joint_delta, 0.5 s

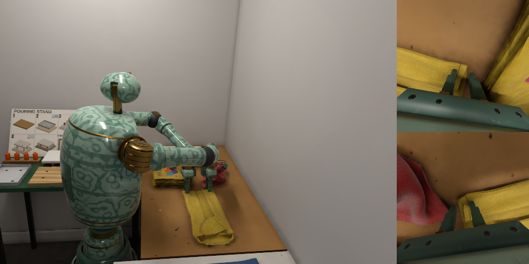R joints 88 3 -104 56 -121 94 46, 558 -48 20, -3 -11 -99, -33 -94 12, 31. L joints 91 12 -109 90 108 -74 79, 443 -8 20, -5 -12 -99, 35 93 -13, 29. Torso joints 301. Base. Camera -349 -1237 878, 53 78 -34, 84 -54 7

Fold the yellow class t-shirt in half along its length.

R490496499487499491497500 L486500500487491509487500 B500500500
